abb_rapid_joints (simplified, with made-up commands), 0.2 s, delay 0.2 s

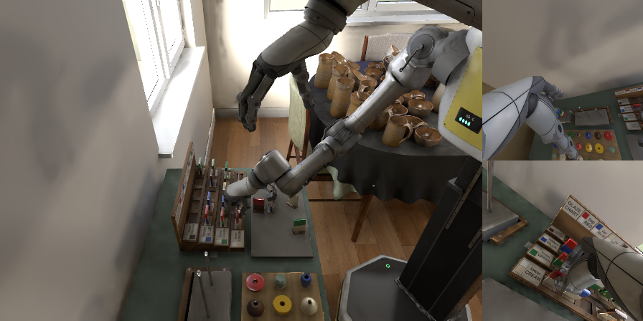R joints 16 23 -22 94 -4 -76 55, 645 -325 73, 3 -2 -100, 89 -45 3, 0, tips 17 39 134, 18 59 135, 7 49 68, -11 47 60. L joints 114 31 -72 71 -100 87 -115, 648 -89 598, 0 0 -100, -100 0 0, 104, tips 9 10 133, 25 -112 135, 6 -113 135, -11 -113 131. Torso joints 865. Base. Camera 898 336 888, -30 -71 -64, -91 41 -3
T_ROB_R: MoveAbsJ [15.8,22.7,-21.9,93.9,-4.3,-75.7,55.0], v10, fine, tool0;
T_ROB_R: g_MoveTo 0.0;
T_ROB_R: Set_thumb [16.7,39.4,134.2];
T_ROB_R: Set_index [17.5,59.1,135.5];
T_ROB_R: Set_middle [7.1,48.5,67.7];
T_ROB_R: Set_ring [-10.6,46.8,60.3];
T_ROB_L: MoveAbsJ [113.7,30.9,-72.1,71.0,-100.3,87.5,-115.4], v10, fine, tool0;
T_ROB_L: g_MoveTo 103.7;
T_ROB_L: Set_thumb [8.8,9.9,133.1];
T_ROB_L: Set_index [24.9,-112.5,134.8];
T_ROB_L: Set_middle [6.5,-112.6,135.3];
T_ROB_L: Set_ring [-11.4,-113.3,131.3];
Set_torso [865.2];
Set_base [0.0,0.0,0.0];

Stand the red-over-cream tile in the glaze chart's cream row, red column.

T_ROB_R: MoveAbsJ [15.7,22.6,-22.0,93.3,-4.5,-75.1,55.2], v20, fine, tool0;
T_ROB_R: g_MoveTo 1.9;
T_ROB_R: Set_thumb [16.5,36.2,134.3];
T_ROB_R: Set_index [17.4,62.4,135.7];
T_ROB_R: Set_middle [7.1,48.0,67.9];
T_ROB_R: Set_ring [-10.6,46.1,60.7];
T_ROB_L: MoveAbsJ [113.7,30.9,-72.1,70.9,-100.3,87.4,-115.4], v10, fine, tool0;
Set_base [0.1,-0.1,0.0];
